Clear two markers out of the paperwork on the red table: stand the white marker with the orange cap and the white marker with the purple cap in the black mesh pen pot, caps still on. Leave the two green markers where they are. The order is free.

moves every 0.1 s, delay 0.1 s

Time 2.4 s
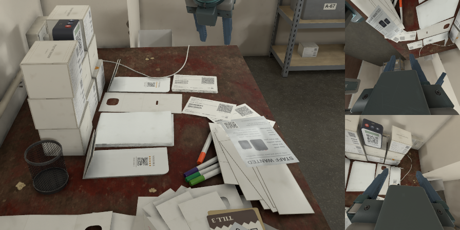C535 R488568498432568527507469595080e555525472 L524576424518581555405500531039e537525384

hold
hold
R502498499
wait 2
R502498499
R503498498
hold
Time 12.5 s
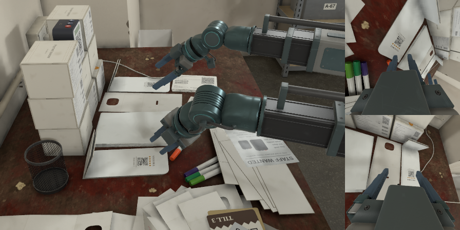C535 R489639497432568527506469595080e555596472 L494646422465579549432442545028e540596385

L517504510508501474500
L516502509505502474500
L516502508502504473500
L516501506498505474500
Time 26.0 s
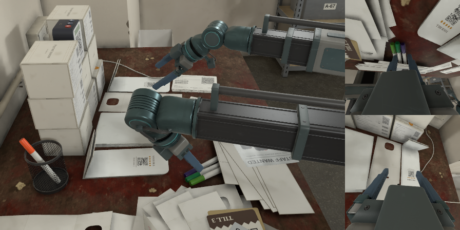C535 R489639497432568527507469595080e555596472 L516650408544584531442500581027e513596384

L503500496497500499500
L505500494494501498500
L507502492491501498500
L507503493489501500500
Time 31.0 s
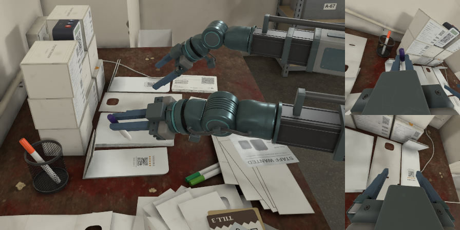C535 R489639497432568527507469595080e555596472 L465614406409527531516453587012e546596381

L457472493482499519500
L456476493480500517500
L457482494480500514500
L461487494482500510500
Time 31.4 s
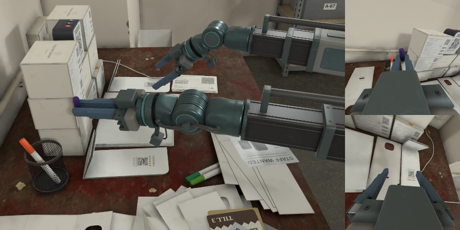C535 R489639497432568527507469595080e555596472 L446605404404513526524484596012e531596382

L472492496486499507500
L482495497490500504500
L492497498495500502500
hold
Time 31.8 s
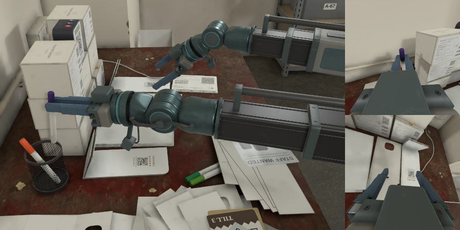C535 R489639497432568527507469595080e555596472 L437603403403510524524500597012e522596383

hold
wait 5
L497508501499500496500
L493519503498499491500
L488529504497499486500
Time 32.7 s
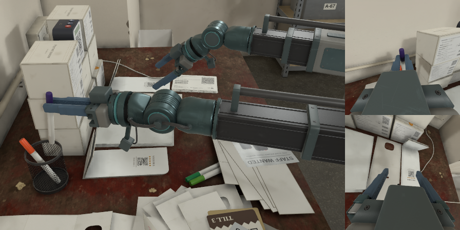C535 R489639497432568527507469595080e555596472 L436605403404514524524500597012e520596384

L486534504496500484500
L486535504496501483500
L488533504496500484500
L490529503496500485500
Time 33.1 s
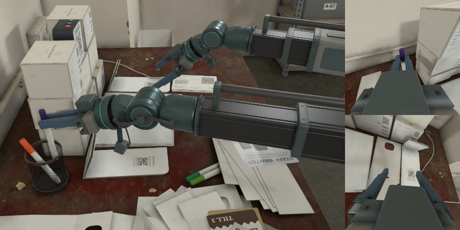C535 R489639497432568527506469595080e555596472 L430619405409536522524500597012e511596387

L491524503497500487500
L493518502498500490500
L496512501498500493512
L499506500499500496500
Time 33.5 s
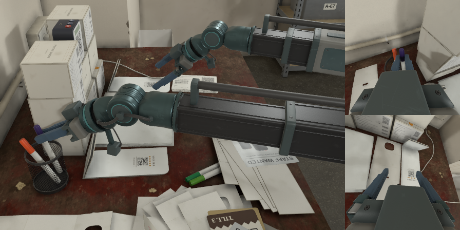C535 R489639497432568527506469595080e555596472 L427628406416550520524500597012e504596388

L500501500
hold
hold
hold
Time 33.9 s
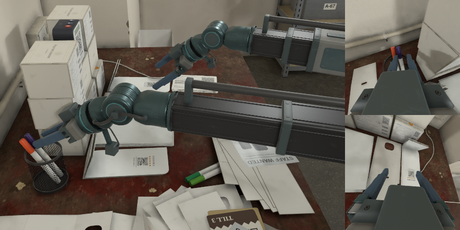C535 R489639497432568527507469595080e555596472 L426630407418554520524500597024e502596389

hold
hold
L510495497500500502500
L521492494501500503500
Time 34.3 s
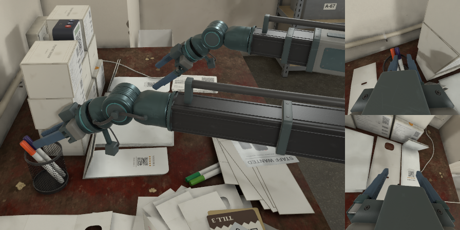C535 R489639497432568527507469595080e555596472 L426630407418553520524500597024e504596389

L534489492501500505500
L542487490501500505506
L549487489502500506500
L551488487502500505512
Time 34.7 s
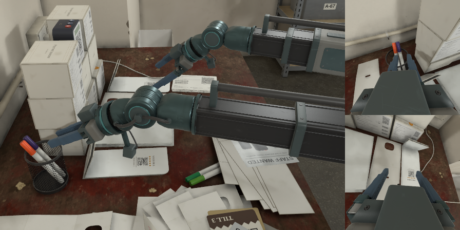C535 R489639497432568527507469595080e555596472 L441626403414547520524501597024e522596384

L547490488501500504500
L541491490501500504511
L530493493
L521495495
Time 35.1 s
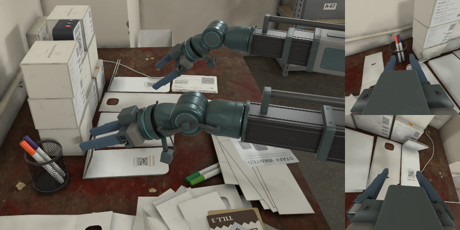C535 R489639497432568527507469595080e555596472 L457623399412543521524500597040e537596380

L510497497500501501500
L504498499
L501499499500500500500
L501499500
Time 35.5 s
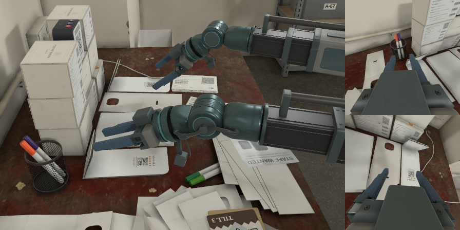C535 R489639497432568527506469595080e555596472 L462622398412541522524500597040e543596379

hold
hold
hold
hold
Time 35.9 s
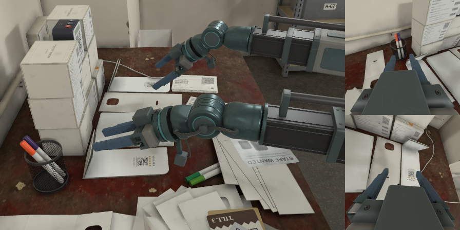C535 R489639497432568527506469595080e555596472 L462623398412541522524500597040e543596379

hold
hold
hold
hold
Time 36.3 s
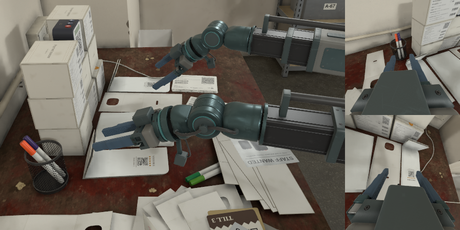C535 R489639497432568527507469595080e555596472 L462623398412541522524500597040e543596379

done
